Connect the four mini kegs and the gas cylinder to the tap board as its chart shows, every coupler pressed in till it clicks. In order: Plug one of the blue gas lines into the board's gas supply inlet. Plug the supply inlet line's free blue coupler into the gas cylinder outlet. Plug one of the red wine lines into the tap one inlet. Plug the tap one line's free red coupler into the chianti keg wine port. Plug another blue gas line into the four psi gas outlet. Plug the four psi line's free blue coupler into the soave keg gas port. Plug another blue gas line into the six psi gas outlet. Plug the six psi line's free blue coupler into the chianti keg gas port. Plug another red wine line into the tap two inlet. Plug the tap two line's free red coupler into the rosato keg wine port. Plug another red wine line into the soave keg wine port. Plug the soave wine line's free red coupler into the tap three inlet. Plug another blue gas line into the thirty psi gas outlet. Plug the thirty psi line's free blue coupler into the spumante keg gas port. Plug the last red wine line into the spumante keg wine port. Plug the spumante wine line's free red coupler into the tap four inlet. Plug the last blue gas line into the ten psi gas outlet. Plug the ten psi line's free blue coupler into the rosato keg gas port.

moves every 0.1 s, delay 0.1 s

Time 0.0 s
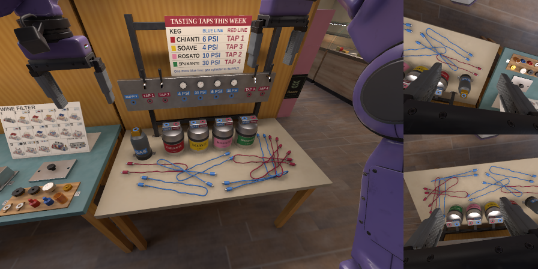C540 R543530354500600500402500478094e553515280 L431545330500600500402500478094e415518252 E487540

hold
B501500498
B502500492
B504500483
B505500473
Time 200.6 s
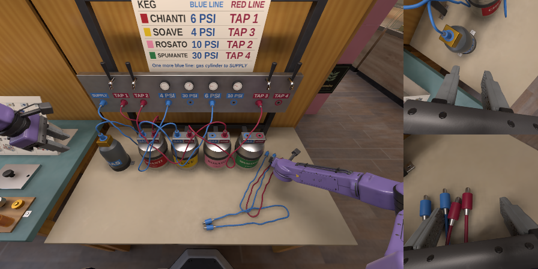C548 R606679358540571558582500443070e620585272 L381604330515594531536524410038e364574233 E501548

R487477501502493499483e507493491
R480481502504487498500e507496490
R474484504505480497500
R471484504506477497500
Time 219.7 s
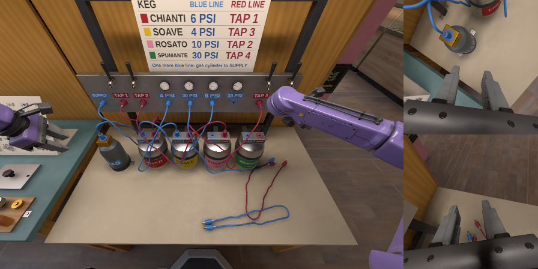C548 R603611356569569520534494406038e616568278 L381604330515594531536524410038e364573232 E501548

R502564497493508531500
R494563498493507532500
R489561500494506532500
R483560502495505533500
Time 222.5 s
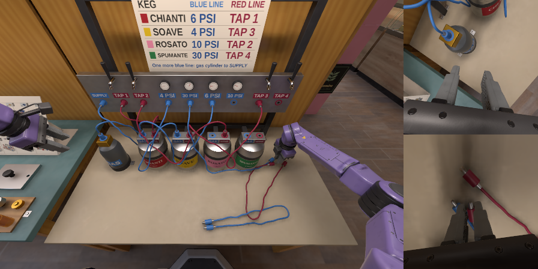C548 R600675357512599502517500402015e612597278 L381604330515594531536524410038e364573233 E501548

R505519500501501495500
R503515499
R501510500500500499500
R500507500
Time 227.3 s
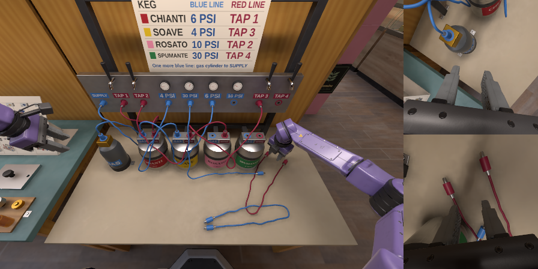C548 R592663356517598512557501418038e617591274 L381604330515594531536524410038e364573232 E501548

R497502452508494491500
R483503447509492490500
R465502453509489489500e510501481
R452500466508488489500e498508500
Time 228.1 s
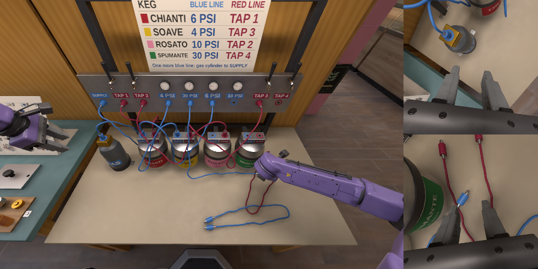C548 R572663335533587536573501432038e621592267 L381604330515594531536524410038e364573233 E501548

R487504505
R495502502501499499500
hold
R500500500
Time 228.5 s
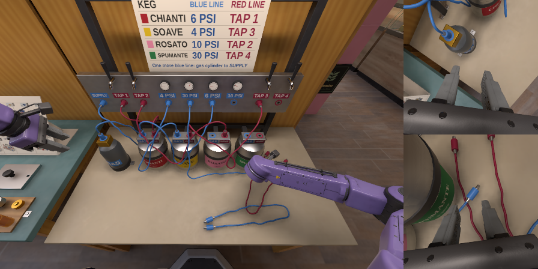C548 R567664336535584540575500434038e617594273 L381604330515594531536524410038e364573233 E501548

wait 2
R502496501500500502500
R505491503499500506487
R509489505498501513500
R512490505496503519500
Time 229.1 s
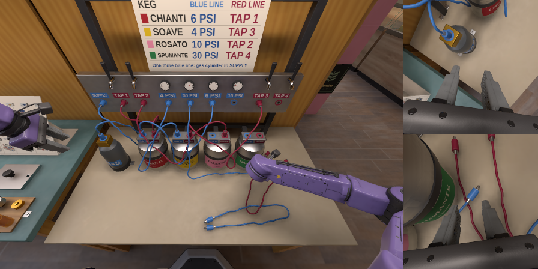C548 R568662337532586540575503434025e619592270 L381604330515594531536524410038e364573232 E501548

R514493505494506526500
R515494505493510530500
R516496505492516530500
R517497504492521527500
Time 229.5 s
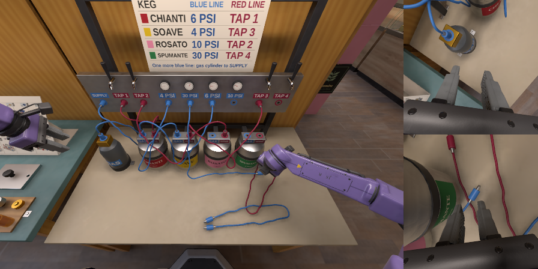C548 R573660339506595531565520427025e625589260 L381604330515594531536524410038e364573233 E501548

R519501503493527520500
R519504502494531513500
R517508501496530506500
R513509500497527502500
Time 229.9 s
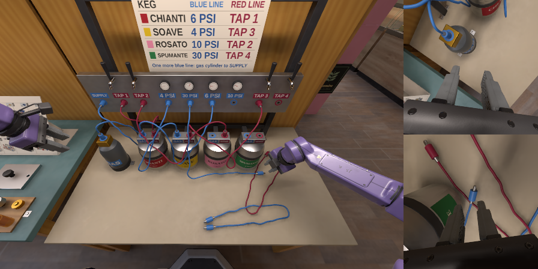C548 R579660340492597524531525408025e627588257 L381604330515594531536524410038e364573233 E501548

R509509500499521500500
R505508500500516499500
R503505500500509499500
hold
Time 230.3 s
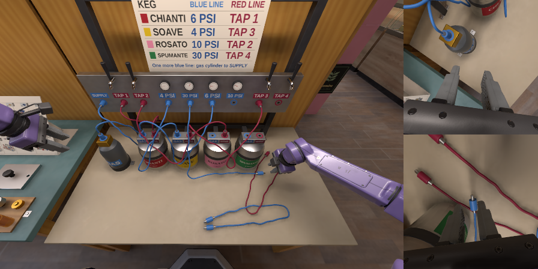C548 R583664340498597524506524403025e626589258 L381604330515594531536524410038e364573232 E501548

hold
R500500500
hold
R500501500500500500495e499505499
R500507502498500500500
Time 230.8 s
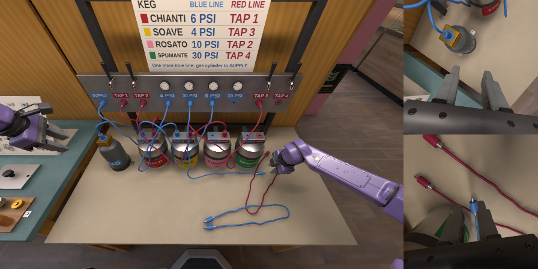C548 R583664340499597524505524403025e626589258 L381604330515594531536524410038e364573233 E501548

R500516505495500500500
R500524507489501500500
R500529507484501499500
R500530506484501499500
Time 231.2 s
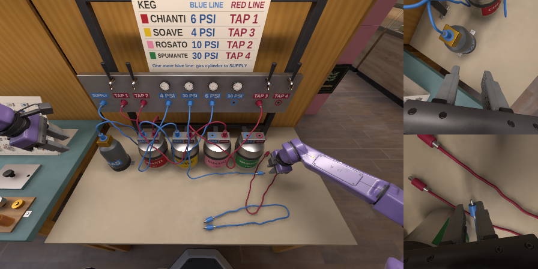C548 R583670341499599515504515401020e622594264 L381604330515594531536524410038e364573233 E501548

R499529504487501499500
R500524502
R500519501497500500500
R501514501
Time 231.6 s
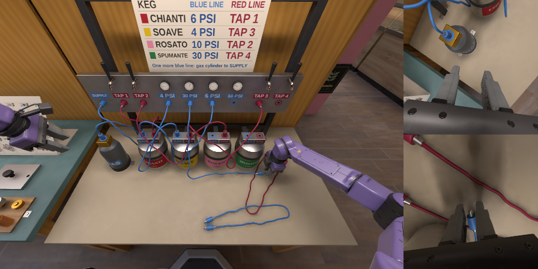C548 R583680343500600500503500400020e616599271 L381604330515594531536524410038e364573232 E501548

R500510501500500500500
hold
hold
hold
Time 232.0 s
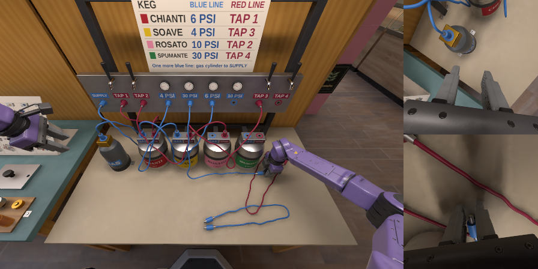C548 R583684343500600500503500400020e615600271 L381604330515594531536524410038e364573232 E501548

R501500500500500500480
hold
hold
hold
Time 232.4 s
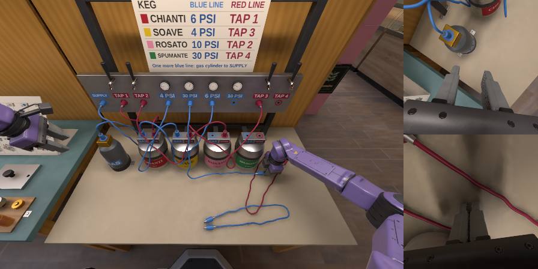C548 R583684343500600500503500400007e615600271 L381604330515594531536524410038e364573233 E501548

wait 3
R501496496 L508500498
R503493491500501500500 L517501496498501499500
R508488485498504502500 L531505492496503498500
R511486480494507504500 L543511489493505496500
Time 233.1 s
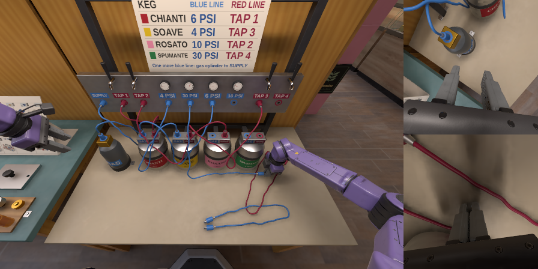C548 R584682341500600500503500400007e618598269 L385605330516594530536523409038e364573233 E501548

R512486477489511507500 L556518486492507495500
R509487476484512509500 L565523484493509495500
R504488475481512510500 L570526484494510494500
R498488475479511511500 L571527484496511494500
